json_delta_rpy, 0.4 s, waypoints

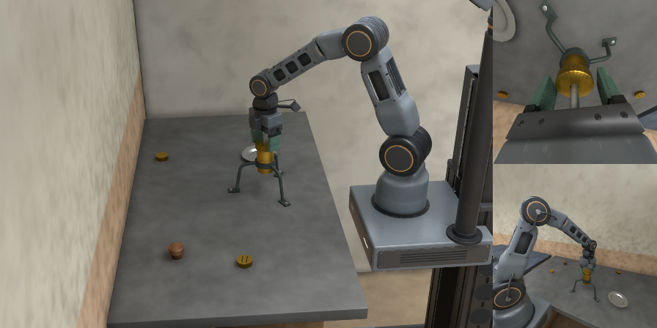R 411 -234 166, 0 0 -100, -54 84 0, 68. Base. Camera 558 1493 1069, -4 -87 -49, -100 7 -3

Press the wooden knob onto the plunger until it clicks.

{"arm": {"position": {"x": 4.4, "y": 4.8, "z": 20.7}, "rotation": {"roll": 0.0, "pitch": 0.0, "yaw": 0.9}}, "base": {"forward": 0.1, "left": 0.0, "turn_left": 0.0}}
